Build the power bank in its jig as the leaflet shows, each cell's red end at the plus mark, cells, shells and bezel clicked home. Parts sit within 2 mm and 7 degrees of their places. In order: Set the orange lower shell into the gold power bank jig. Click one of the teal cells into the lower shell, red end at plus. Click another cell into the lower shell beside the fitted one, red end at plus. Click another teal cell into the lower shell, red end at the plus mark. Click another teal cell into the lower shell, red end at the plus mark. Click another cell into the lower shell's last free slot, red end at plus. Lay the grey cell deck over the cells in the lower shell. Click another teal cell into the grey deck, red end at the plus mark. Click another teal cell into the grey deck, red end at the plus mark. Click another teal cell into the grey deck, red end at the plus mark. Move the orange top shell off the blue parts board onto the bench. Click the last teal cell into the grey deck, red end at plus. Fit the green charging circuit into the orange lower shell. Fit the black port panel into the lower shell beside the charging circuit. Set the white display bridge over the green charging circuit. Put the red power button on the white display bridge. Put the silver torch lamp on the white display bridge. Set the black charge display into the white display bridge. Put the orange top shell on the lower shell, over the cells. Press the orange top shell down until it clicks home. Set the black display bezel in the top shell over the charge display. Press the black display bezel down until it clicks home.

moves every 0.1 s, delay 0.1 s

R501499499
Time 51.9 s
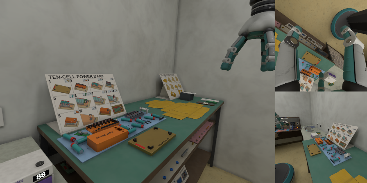C509 R590494357500600500416500445158t500410647i585472647m553573647r447573647l415472647e588375272

B501498501
B505492505
B510484511
B516476516
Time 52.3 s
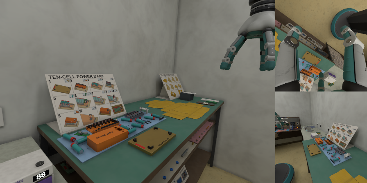C509 R590493361500600500418500443158t500410647i585472647m553573647r447573647l415472647e589375275

B521468520
B526462525
B529456529
B532452532
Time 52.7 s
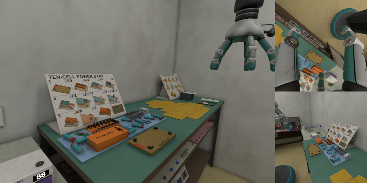C509 R588493377500600500421500438158t500410647i585472647m553573647r447573647l415472647e592375292

R500500500 B535448535
B538445537
B539443539
B540442539
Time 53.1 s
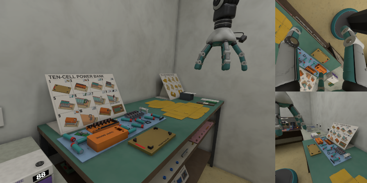C509 R581494405500600500430500429158t500410647i585472647m553573647r447573647l415472647e596375318

B539442539
B538444538
B536446536
B534450533
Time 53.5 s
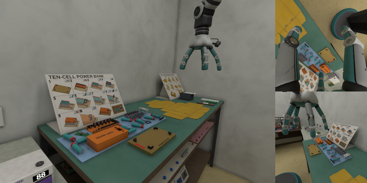C509 R573494427500600500437500422158t500410647i585472647m553573647r447573647l415472647e596375345

B531455530
B527460527
B522466523
B517473518
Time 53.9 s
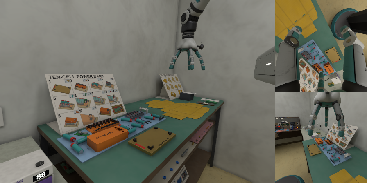C509 R565494444500600500444500417158t500410647i585472647m553573647r447573647l415472647e595375364

B512481513
B507488508
hold
hold
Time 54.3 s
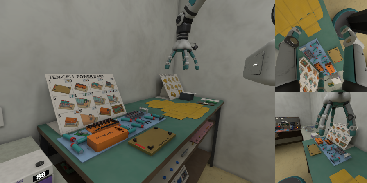C509 R562494449500600500446500416158t500410647i585472647m553573647r447573647l415472647e594375370

hold
hold
hold
hold
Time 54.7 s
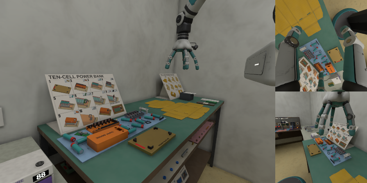C509 R562494449500600500446500416158t500410647i585472647m553573647r447573647l415472647e594375370

hold
hold
R497493498500498500500t500502500i498501500m499498500r501498500l502501500
R490489496500496500500t500506500i494502500m497495500r503495500l506502500
R477491491500491500500t500509500i492503500m495493500r505493500l508503500
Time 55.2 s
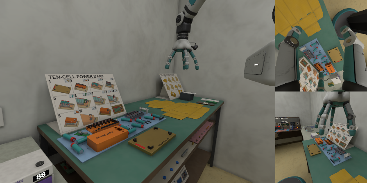C509 R560491448500600500448500415158t500413647i583473647m551570647r449570647l417473647e594374369

R465496486500486500500t500510500i491503500m494492500r506492500l509503500
R458499484500483500500t500509500i490503500m494492500r506492500l510503500
R455499483500481500500t500507500i490503500m494491500r506491500l510503500
R454499483500481501500t500506500i490503500m494491500r506491500l510503500
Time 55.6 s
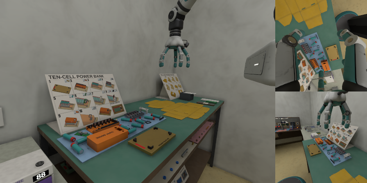C509 R543490442501600500470501405133t500425647i571477647m544560647r456560647l429477647e589375368

R454499483500481501500t500505500i490503500m493491500r506491500l510503500
R455499483500482501500t500506500i490503500m493491500r507492500l510503500
R455499483500482501500t500507500i490503500m493491500r507491500l510503500
R455500483500481501500t500508500i496501500m497497500r503497500l504501500
